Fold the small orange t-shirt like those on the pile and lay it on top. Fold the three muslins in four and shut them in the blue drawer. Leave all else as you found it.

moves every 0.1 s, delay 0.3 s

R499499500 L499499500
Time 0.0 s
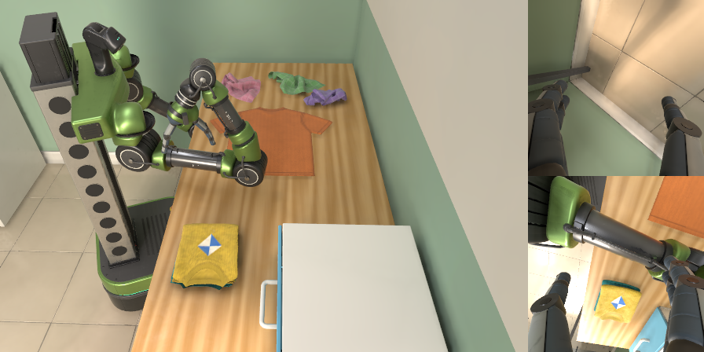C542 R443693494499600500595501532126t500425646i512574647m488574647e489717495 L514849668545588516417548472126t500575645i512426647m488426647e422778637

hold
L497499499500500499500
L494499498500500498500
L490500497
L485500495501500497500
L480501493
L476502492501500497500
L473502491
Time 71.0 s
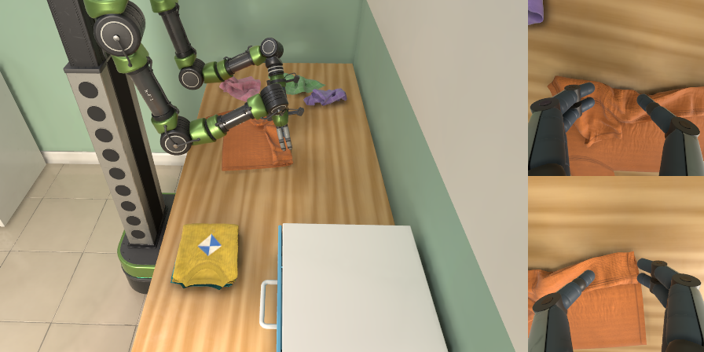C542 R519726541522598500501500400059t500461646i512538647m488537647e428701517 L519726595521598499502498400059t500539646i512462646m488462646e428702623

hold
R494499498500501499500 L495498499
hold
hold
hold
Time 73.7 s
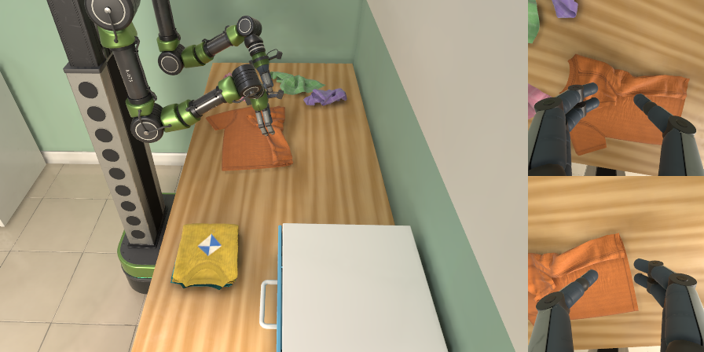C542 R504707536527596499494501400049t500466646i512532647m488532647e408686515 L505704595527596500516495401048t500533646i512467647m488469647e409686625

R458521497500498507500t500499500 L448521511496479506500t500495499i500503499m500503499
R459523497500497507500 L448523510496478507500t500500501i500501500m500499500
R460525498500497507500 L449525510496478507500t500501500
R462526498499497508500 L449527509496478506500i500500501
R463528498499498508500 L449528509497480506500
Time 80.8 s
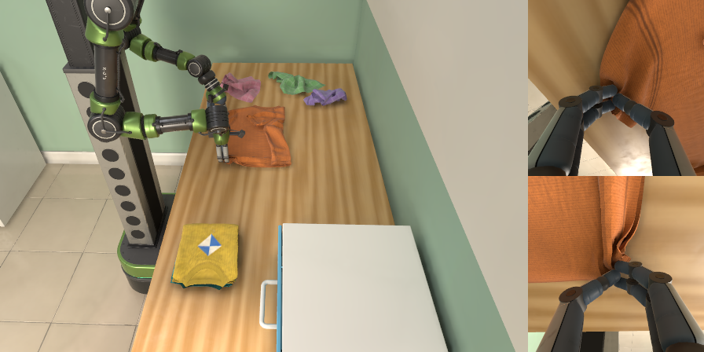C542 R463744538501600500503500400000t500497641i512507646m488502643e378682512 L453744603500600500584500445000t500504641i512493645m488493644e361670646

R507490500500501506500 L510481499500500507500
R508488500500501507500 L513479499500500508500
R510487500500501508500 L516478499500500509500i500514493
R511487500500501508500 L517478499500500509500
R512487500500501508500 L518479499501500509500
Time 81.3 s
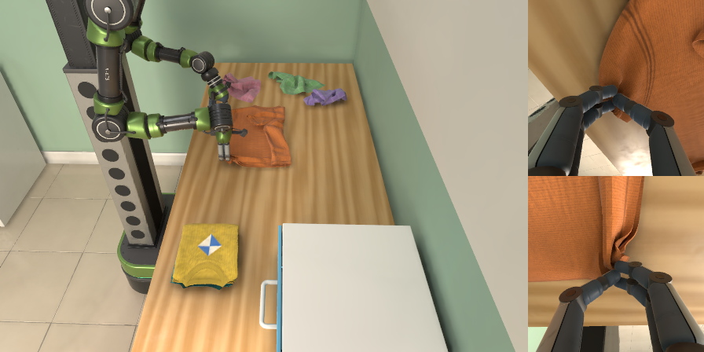C542 R464742538496600500503500400000t500497641i512507646m488502643e381683512 L455740603495600501583504445000t500504641i512493645m488493645e363672642

R513488500500501508500 L519480499501499509500
R514488500500501508500 L520482499501499509500
R515489501500501508500 L521483499500500508500
R515490501500502508500 L523484499500500508500
R516491501500502508500 L524485499500500508500
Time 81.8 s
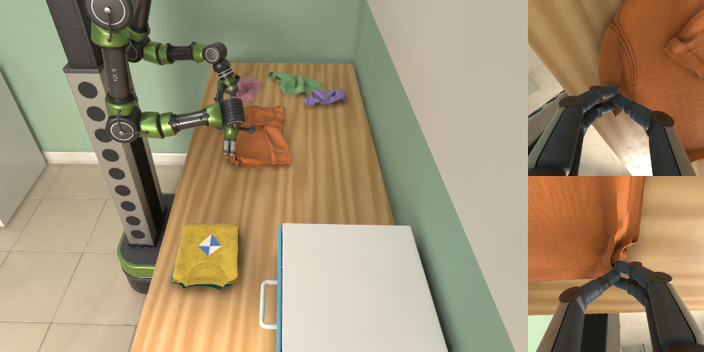C542 R469737538485599500501500400000t500497641i512507646m488502643e392685513 L462731603483599501582515445000t500504641i512493645m488493645e374679635

R516493500500501508500 L524487499501500509500
R516494500500501508500 L525489499501500509500
R516495500500501508500 L525491499501500509500
R516496501500501508500 L526493499500500509500
R516497501500501508500 L526495499500499509500
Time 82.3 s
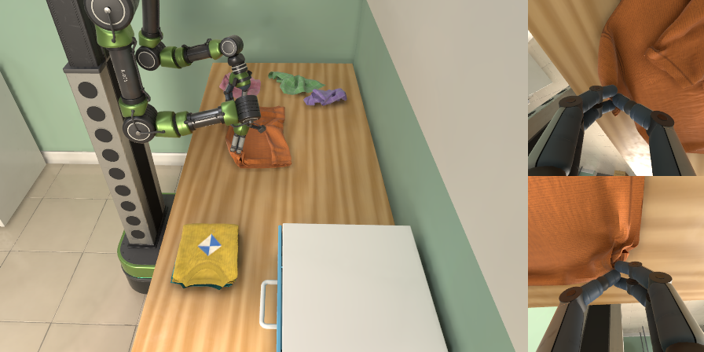C542 R475733538473596501499500400000t500498641i512507646m488502643e404686514 L471725602471596501580525446000t500504641i512493645m488493644e390684629

R517498501500501508500 L527497499500499509500
R517500501500501507500 L527499499501500509500
R516501500500501507500 L527501499501500509500
R515503500500501507500 L526504499501500509500
R515504500500501508500 L525506499500500509500
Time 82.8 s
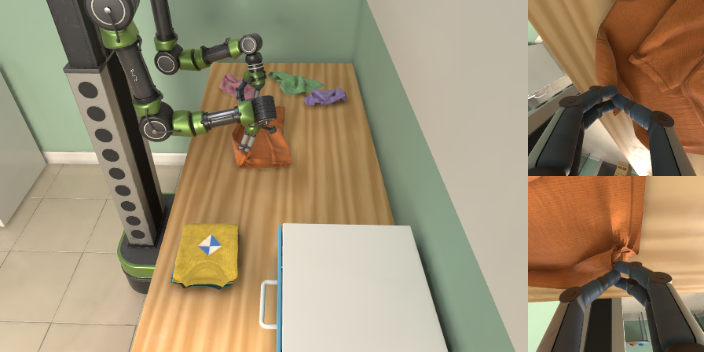C542 R482731539462592501498500400000t500498641i512507646m488502643e417686515 L482723602458591501577536446000t500504641i512493645m488493644e409686625

R515505501500501508500 L524509499500500509500
R514506501499501508500 L524511499500500509500
R513507501499501507500 L523514499500500509500
R512508500499501507500 L521515499501500508500
R510508500500501506500 L518516499501499508500
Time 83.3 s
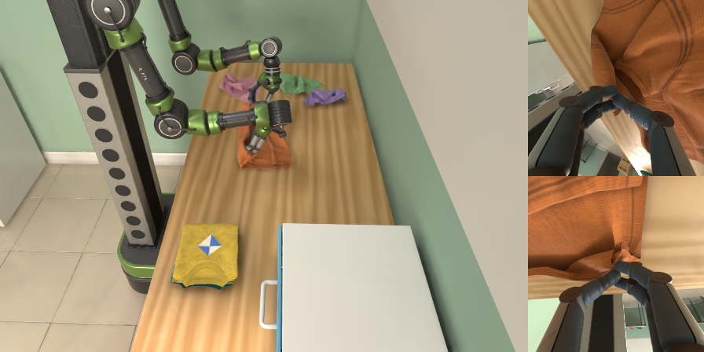C542 R489733539451587502496500400000t500498641i512507646m488502643e429683516 L493724601446584502571547447000t500504641i512493645m488493644e426685622

R508507500500501506500 L515515500501499507500
R505505500500501504500 L511512500500500505500
R503503500500501503500 L507508500500500503500
hold
L500501500500500501500
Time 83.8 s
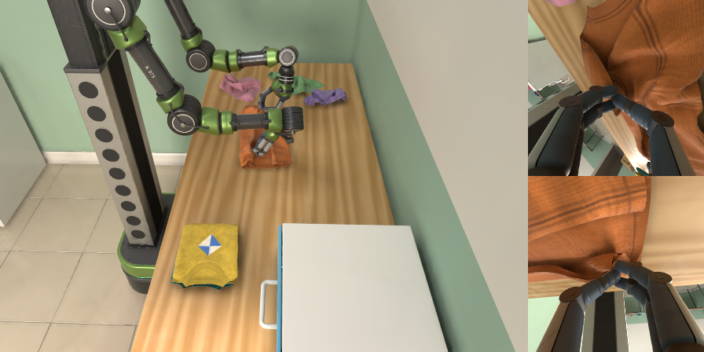C542 R493736539443582502495499400000t500498641i512507646m488502643e439680516 L502731601436576503564556448000t500504641i512493645m488494644e440681620

R499500500
hold
hold
hold
hold
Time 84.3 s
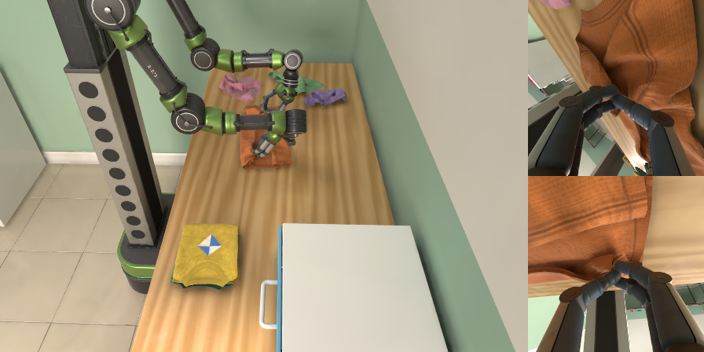C542 R494737539440580502494499400000t500498641i512507646m488502643e441679516 L503733601433574503562558448000t500504641i512493645m488494644e444680620

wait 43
R500500501500500501500 L501501500
R502501500 L503502500
R504502500 L506503500500500501500
R506503500500500502500 L508504500500500502500
R508503500 L509505500500500503500
R508504500500500503500 L510505499500500503500
R508504500 L510506499500500503500
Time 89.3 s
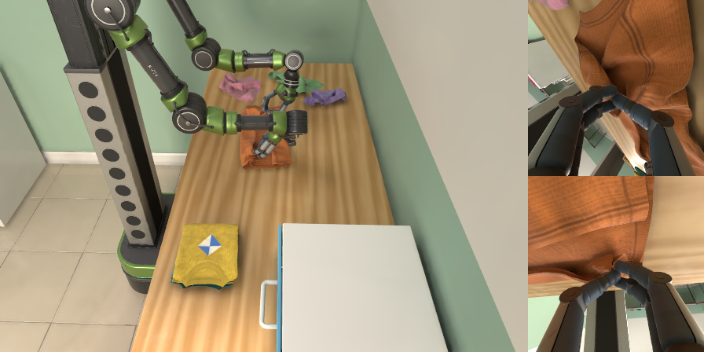C542 R495738539440580502494499400000t500498641i512507646m488502643e442679516 L504733601433574503562558448000t500504641i512493645m488494644e445679620

R507504500499500502500 L510505499
R506503500 L508504500500500502500
R504502500500500501500 L506503500
R502501498500500501500t500503498i500493496m500499499 L502501501t500495497i500507496m500505497
R501500497t500485503i500510500m500515502 L500499501t500511502i500492500m500491501
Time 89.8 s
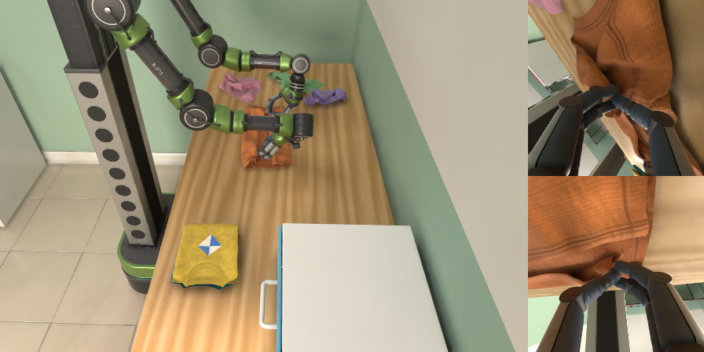C542 R499739539437577502494498400000t500498641i512507646m488502643e448676516 L509736600429571503559561448000t500504641i512493645m488494644e452676619

R499499496t500474504i500517500m500525503 L498497501t500520504i500483501m500484502
R499499496t500474504i500523501 L497497502t500523505i500481502m500481502
R499499496t500481502i500518501m500517501 L496497502t500515503i500486502
R499499496t500491501 L497497502i500494501m500493501
R499499496 L497497502m500498500
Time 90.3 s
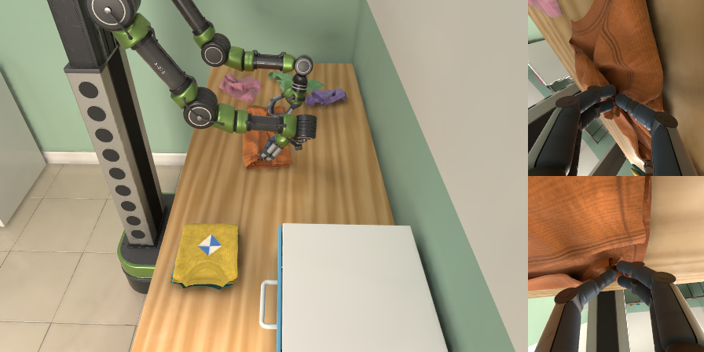C542 R500740538436576502494498400010t500486643i512513645m488513645e451674516 L510737601429570503559562448007t500512643i512488645m488487645e454675619

R498499496t500499500i500501500m500502500 L497497502
R498500496 L497498502
R498500496 L497497502
R499499496 L497497502
R499499496 L497497502
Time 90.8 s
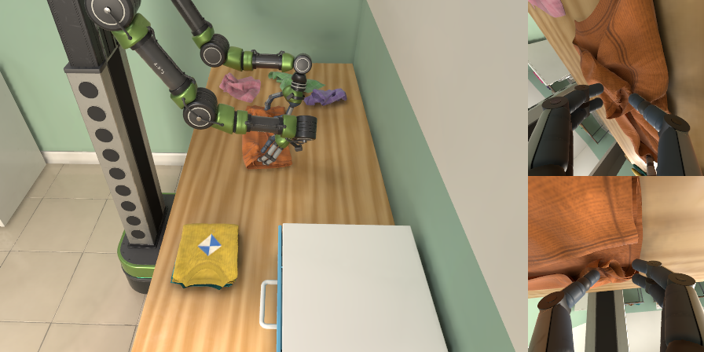C542 R500740536436576502494498400045t500468646i512530646m488530646e451675516 L509735601429570503559562448035t500527646i512475647m488475647e453676620

R499499496
R499499496
R500497496500500498500 L502495500500501499500
R503494497500500496500 L506491500498502496500t500504500i500496500m500496500
R506488497500500492500 L511484499496504492500t500507500i500492500m500492500
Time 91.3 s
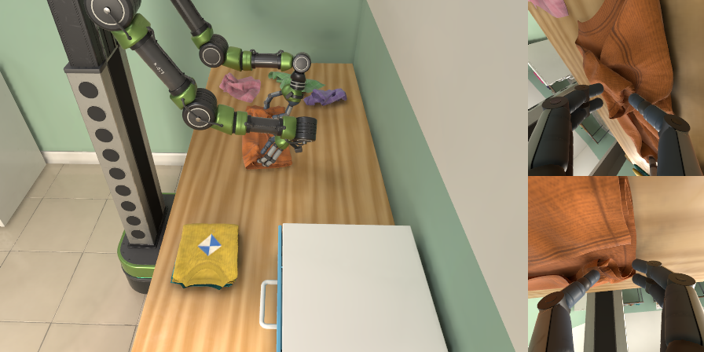C542 R500740535436577502494498400045t500468645i512530646m488530646e451675515 L509735602429570503559562448035t500527646i512475647m488475646e452676620

R509484498500500487500 L512478499495506488500t500507500i500493500m500493500
R507480498499501483500 L509475500494509485500
R504478499499501481500 L504474500493512483500
R501477500499501480500 L499475500493513482500
R499478501499501479500 L497475500493514481500
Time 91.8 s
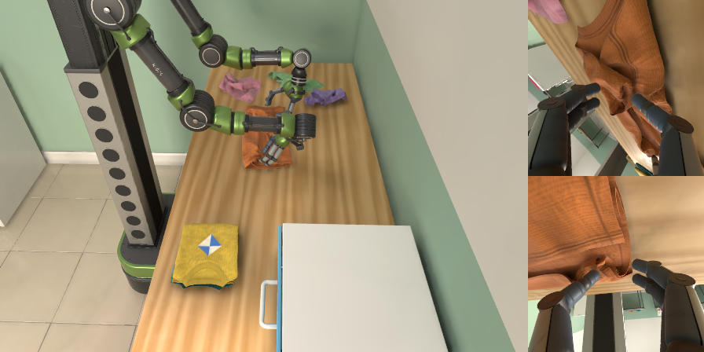C542 R502737533442581502494498400045t500468645i512530646m488530646e448676515 L512731602434575503561556443046t500532646i512469647m488469646e452676620

R498479501499502479500 L496477501494514481500
R498480501499502479500 L496480502494514481500
R498480501499502479500 L495483502494514481500
R497481501499502479500 L495486503493514481500
R497484501499502480500 L495489503494513482500
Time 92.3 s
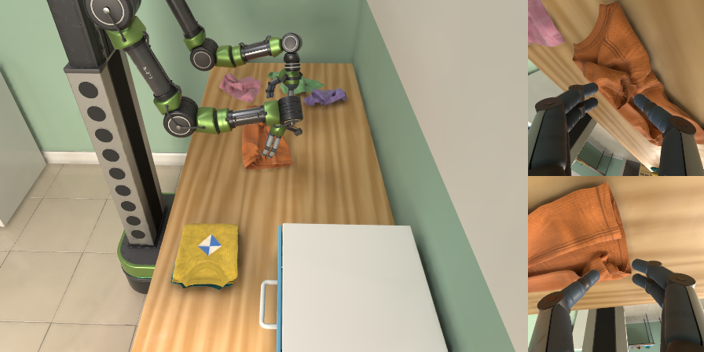C542 R504729533468595501492499400045t500468645i512530646m488530646e434682515 L513721602457590505561533428049t500534646i512467647m488467646e442681621

R497486501499501482500 L495492504495512484500
R498490501499501487500 L496495503496509488500
R498493500499501491500 L497498502497506492500
R499497500
hold
